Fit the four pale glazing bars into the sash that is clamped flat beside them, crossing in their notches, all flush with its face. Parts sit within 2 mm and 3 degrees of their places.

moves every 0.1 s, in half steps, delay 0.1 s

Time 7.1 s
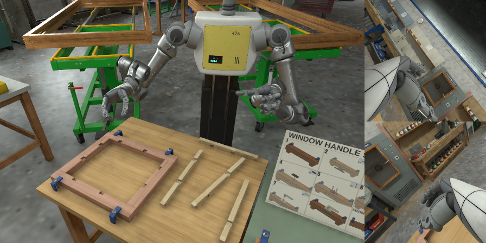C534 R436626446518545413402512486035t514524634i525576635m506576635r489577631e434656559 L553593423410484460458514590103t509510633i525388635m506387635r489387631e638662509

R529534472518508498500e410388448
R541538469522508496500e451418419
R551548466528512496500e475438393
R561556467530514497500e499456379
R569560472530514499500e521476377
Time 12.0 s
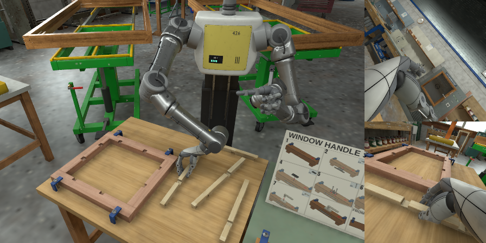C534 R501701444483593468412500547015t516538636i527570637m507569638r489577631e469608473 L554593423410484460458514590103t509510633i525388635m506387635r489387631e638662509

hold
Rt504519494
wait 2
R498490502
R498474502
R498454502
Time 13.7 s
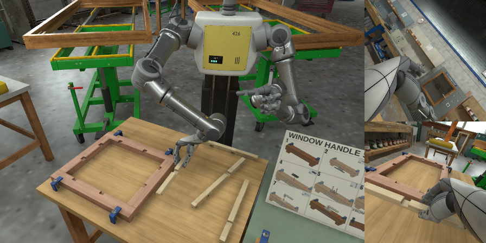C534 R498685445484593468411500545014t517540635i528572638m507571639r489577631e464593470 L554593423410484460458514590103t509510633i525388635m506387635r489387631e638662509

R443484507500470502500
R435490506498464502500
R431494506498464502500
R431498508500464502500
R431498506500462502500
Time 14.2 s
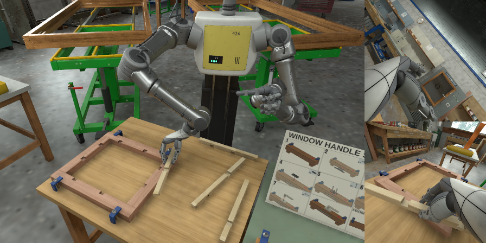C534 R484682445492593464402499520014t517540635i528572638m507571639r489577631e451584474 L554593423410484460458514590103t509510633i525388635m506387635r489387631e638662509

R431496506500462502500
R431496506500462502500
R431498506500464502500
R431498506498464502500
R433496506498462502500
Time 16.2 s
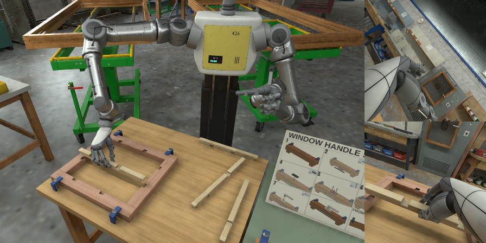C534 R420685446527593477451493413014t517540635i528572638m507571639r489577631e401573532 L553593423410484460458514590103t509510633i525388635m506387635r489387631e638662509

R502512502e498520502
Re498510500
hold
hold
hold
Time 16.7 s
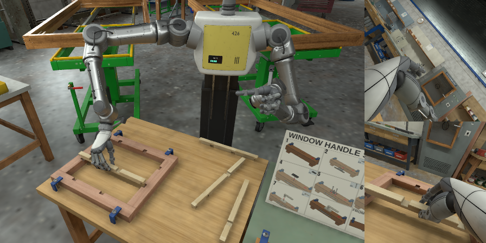C534 R419689446528593477452493413014t517540635i528572638m507571639r489577631e401577533 L553593423410484460458514590103t509510633i525388635m506387635r489387631e638662509

hold
R504496500
R504496498
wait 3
R504502504
R503508506
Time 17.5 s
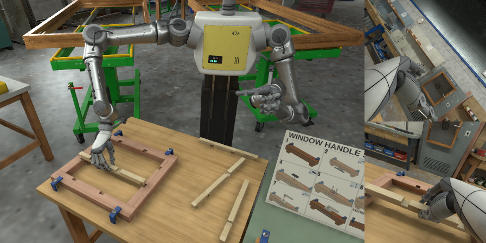C534 R420689446528593477452493413014t517540635i528572638m507571639r489577631e401577533 L553593423410484460458514590103t509510633i525388635m506387635r489387631e638662509

R504516504
R502520504
R502522502
R500520502
R502518502
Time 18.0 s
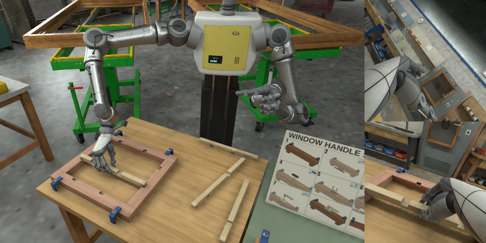C534 R420694446528593477452493413014t517540635i528572638m507571639r489577631e401582534 L553593423410484460458514590103t509510633i525388635m506387635r489387631e638662509

R502514502
R504512500e502528504
R504508502
R502502502
hold
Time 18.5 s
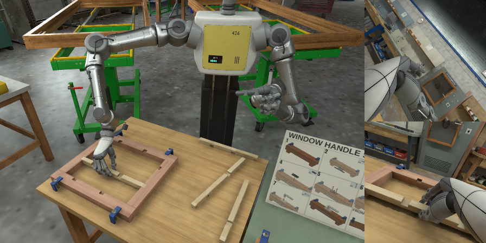C534 R420698446528593477451493413014t517540635i528572638m507571639r489577631e401588535 L553593423410484460458514590103t509510633i525388635m506387635r489387631e638662509

hold
Rt500502499i499497499m500495498
Rt500501500i500501500m500499500
R502490502t500499500m500501500r500501500
R506476501500498502500i500501500e498490504
R516452495498496504500i500501500m500501500r500502500e495478512
R533434491495490506500t500500499i500502500m500501500r500502500e495476516
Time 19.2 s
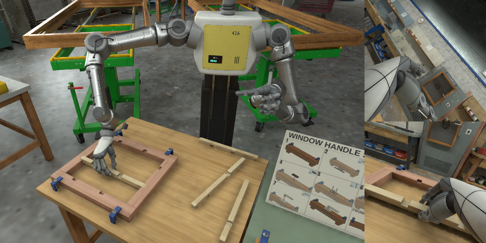C534 R420696446527593477452493413018t516538636i528573638m507573639r489578631e400587536 L553593423410484460458514590103t509510633i525388635m506387635r489387631e638662509

R562432479493482511500t499495499i499503499m500503499r500505500e497492512
R585448471493474515500t499492499i498501498m499503497r500508500e502518500
R602470465492468517500t498490499i498502498m499504497r500510500e507544489
R606488463490466519500t498490500i499504499m499506498r500511500e512564483
R606498463490468519500t499493500i499502499m500503499r500507500e516572475
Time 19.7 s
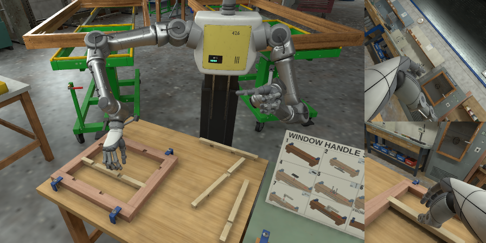C534 R436683441521595476469483406028t515531634i526575636m507576636r489587631e400587538 L554593423410484460458514590103t509510633i525388635m506387635r489387631e638662509

R606498463490468519500r500502500e522560460
R608498463492466519500m500498500r500499500e524552452
R608498461492466519500m500497500r500498500e529548446
R608496461492466519500r500497500
R606496461492466519500r500497500
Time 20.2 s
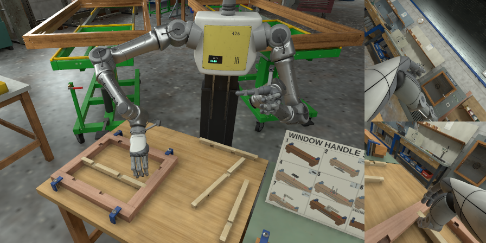C534 R463683431512596474502473404036t514525634i525577635m507578635r489592631e405603529 L553593423410484460458514590103t509510633i525388635m506387635r489387631e638662509

R607498465494468522500r500497500
R606498463496468522500r500497500
R608496463496466522500r500497500
R606496463498466520500r500497500
R606496463498468520500r500497500
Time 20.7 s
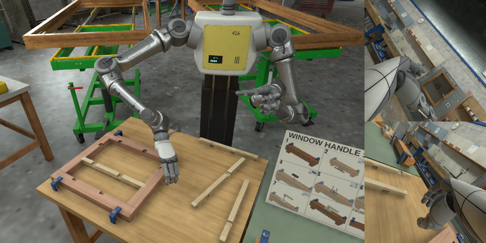C534 R487683423503596471532471410036t514525634i525577635m507576635r489588631e417606509 L553593423410484460458514590103t509510633i525388635m506387635r489387631e638662509

R606496463498468522500
R606498463498466522500r500497500
R606496463500466522500
R606496463502468522500r500497500e603444403
R606496463502468522500r500497500
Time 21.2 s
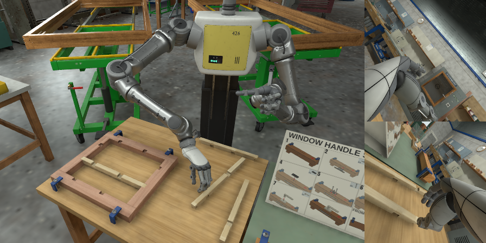C534 R517683412493595468565480426036t514525634i525577635m507576635r489583631e437601486 L554593423410484460458514590103t509510633i525388635m506387635r489387631e638662509

R606496463502468522500r500497500
R603500467502468520500r500497500e643426424
R593508470504472518500r500497500e662416434
R577514475503476516500r500497500e669426451
R548516482501486510500e625458475
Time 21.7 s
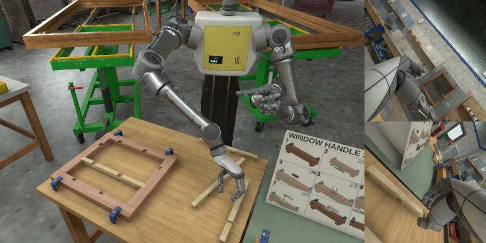C534 R544684404484593467585496448036t514525634i525577635m507576635r489579631e472584467 L554593423410484460458514590103t509510633i525388635m506387635r489387631e638662509

R521516494500494504500e573486490
R502510502e532498497
R497504506e510506499
hold
hold
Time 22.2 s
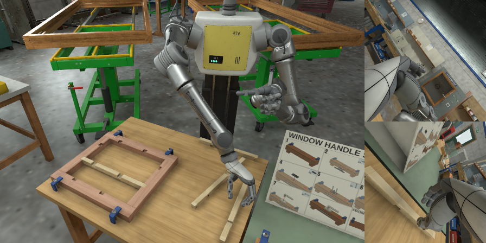C534 R550688401481592466589501453036t514525634i525577635m507576635r489577631e489578464 L554593423410484460458514590103t509510633i525388635m506387635r489387631e638662509

hold
hold
R497498508
R495500512
R495500512
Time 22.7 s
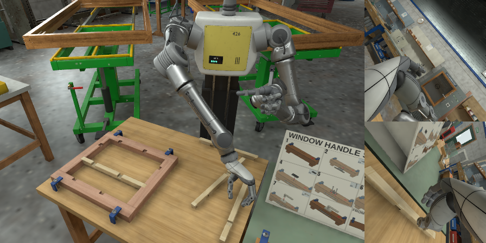C534 R550688401481592466589501453036t514525634i525577635m507576635r489577631e489578464 L554593423410484460458514590103t509510633i525388635m506387635r489387631e638662508

hold
hold
R499502506
R498518504e518510500
R498536504e526522500
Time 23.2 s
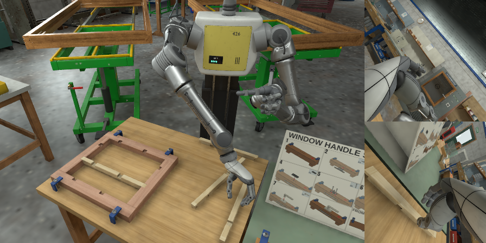C534 R550688402481592466588501453036t514525634i525577635m507576635r489577631e487579464 L554593423410484460458514590103t509510633i525388635m506387635r489387631e638662508

R498548504498498500500e526538500
R497552506e520548502
R498542504e514542503
R500530504e514532503
R500514504
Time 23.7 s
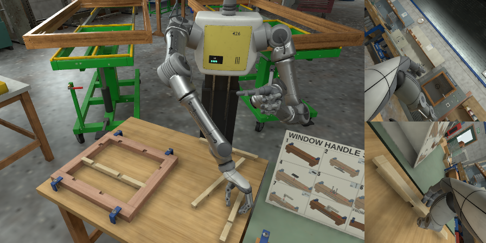C534 R550700401482592465589500454036t514525634i525577635m507576635r489577631e492587465 L554593423410484460458514590103t509510633i525388635m506387635r489387631e638662509

hold
hold
hold
Rt501508500m500494500
Rt502511500i500496500m501495501
Rt502511501i502495501m500495501
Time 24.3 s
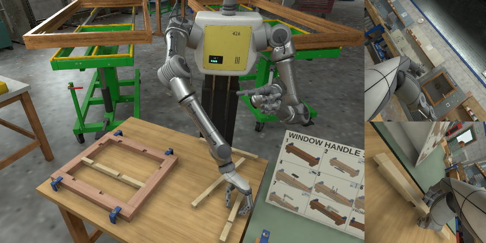C534 R550701401482592465589500454033t515526634i524577635m507575635r489577631e492590465 L554593423410484460458514590103t509510633i525388635m506387635r489387631e638662509

Rt502511500m500494501
Rt502510499m500494500
Rt503514497m500493499
Rt504520494m500491497
Rt504520494
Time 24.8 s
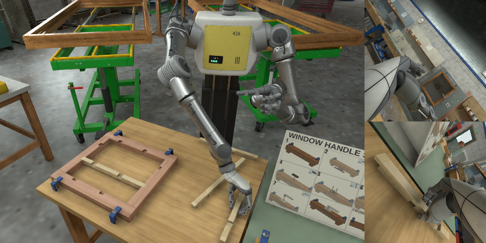C534 R550701401482592465589500454017t516538635i526573636m507570638r489577631e492590465 L554593423410484460458514590103t509510633i525388635m506387635r489387631e638662509

Rt504520494
hold
R497502506
hold
R497500506
R497490506
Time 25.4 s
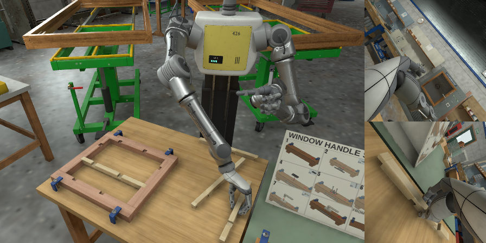C534 R550701401482592465589500454015t517542635i526574636m508572638r489577631e491589465 L554593423410484460458514590103t509510633i525388635m506387635r489387631e638662509

R497476506
R498454504t501503498
R495438508t500499499
R489434513t500497499
R480446516t500502499i500498500
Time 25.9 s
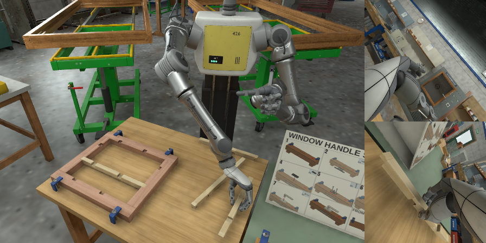C534 R550693401482592465589500454016t517539635i527573636m508570638r489577631e489582464 L554593423410484460458514590103t509510633i525388635m506387635r489387631e638662509

R485468513t502509497
Rt503518495
hold
hold
Rt502509499i500497500
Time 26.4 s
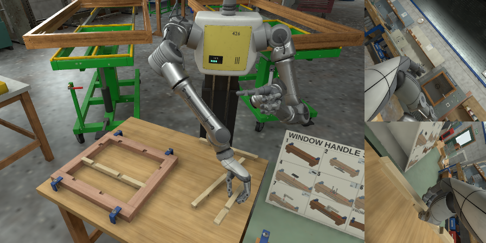C534 R547686403482592465589500454015t517539634i527573637m508570638r489577631e485576464 L554593423410484460458514590103t509510633i525388635m506387635r489387631e638662509

Rt503514497
R498498504t503518495i501496500
Rt504519495
Rt503517495
Rt503514496
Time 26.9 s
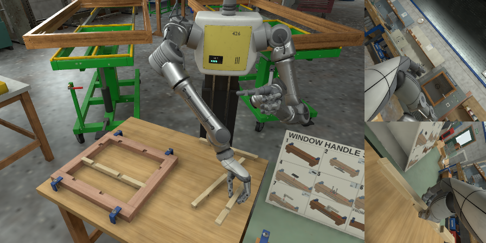C534 R547686402482592465589500454015t517541635i528574638m508572638r489577631e485576464 L554593423410484460458514590103t509510633i525388635m506387635r489387631e638662509

hold
hold
R489488509500506500500
R479478514500514500500
R460476523500524500500
R447482527498532500500
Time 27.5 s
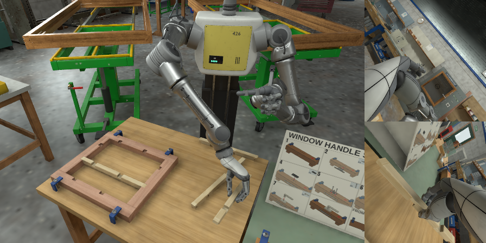C534 R545684403480592466587500450015t517541636i529574638m508572638r489577631e481576465 L554593423410484460458514590103t509510633i525388635m506387635r489387631e638662509

R439490531498538502500
R439494531498540502500
R439496531498540502500
R437498531498540502500
R437500531498540502500
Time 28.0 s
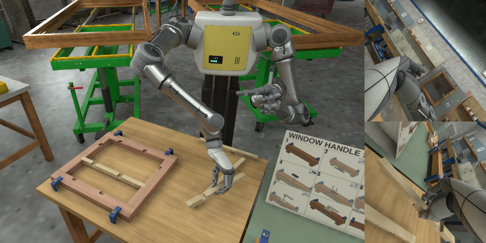C534 R530682410470591473566500425015t517541636i529574638m508572638r489577631e465579468 L554593423410484460458514590103t509510633i525388635m506387635r489387631e638662509

R437500531498540502500
R437500531500538502500
R437498531500538502500
R437500531498540502500
R437500531498540502500
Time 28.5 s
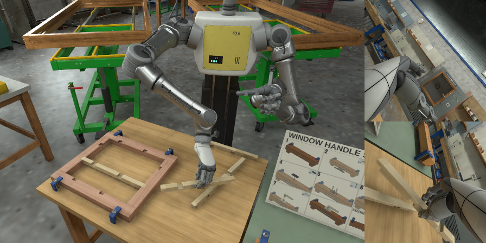C534 R513681417462591483537498407015t517541636i529574638m508572638r489577631e457581471 L554593423410484460458514590103t509510633i525388635m506387635r489387631e638662509

R437500531498540502500
R435498530500540502500
R437500531500540502500
R437500531498540502500
R437500531498540502500
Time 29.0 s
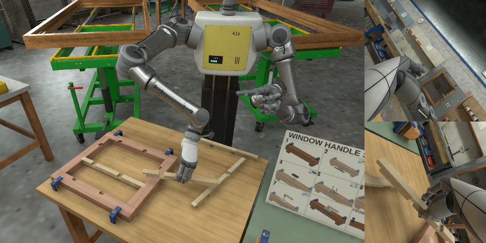C534 R496682424458591496502496400015t517541636i529574638m508572638r489577631e450583474 L554593423410484460458514590103t509510633i525388635m506387635r489387631e638662509

R435498530498540502500
R435498530498540502500
R435500530498540502500
R435500530498540500500
R435500530498540500500
